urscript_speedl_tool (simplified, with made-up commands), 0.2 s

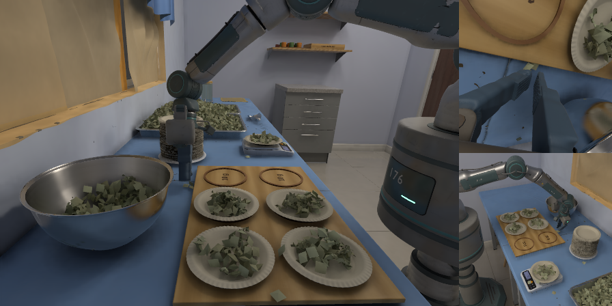R -114 303 653, 3 95 -31, 4 -31 -95, 9. Base. Camera 342, 1 33 94, 100 -3 0

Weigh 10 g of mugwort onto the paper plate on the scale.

speedl(in_tool([0.012, 0.027, 0.017, 0.38, -0.04, 0.00]), a=5)
rq_move(184)
set_base([0.000, 0.000, 0.00])
